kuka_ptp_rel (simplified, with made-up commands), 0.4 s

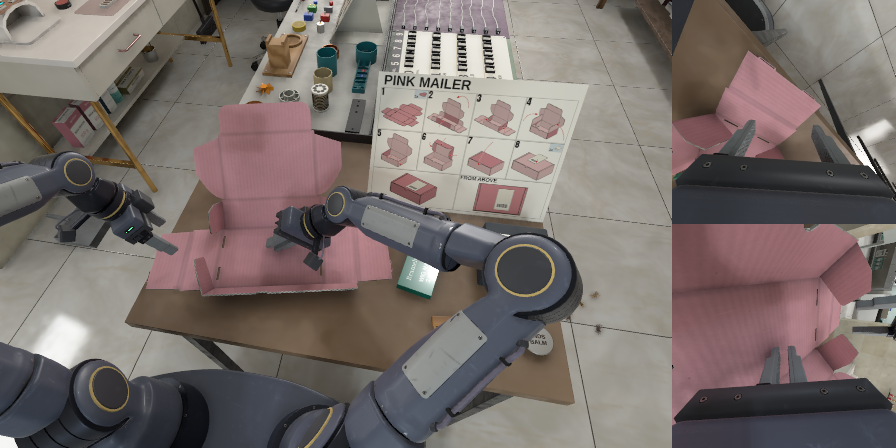R joints 29 45 55 108 -14 37 17, 425 10 20, -3 73 -68, -13 67 73, 11. L joints 34 4 29 114 -7 54 -49, 391 234 61, 15 -27 -95, 74 67 -7, 80. Torso joints 411. Base. Camera 49 -205 677, 56 12 -82, 16 -99 -3

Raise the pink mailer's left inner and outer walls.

R: GRIP(14.2)
L: PTP_REL {A1 -5.61, A2 2.75, A3 -2.21, A4 -1.19, A5 -9.73, A6 3.40, A7 36.25}
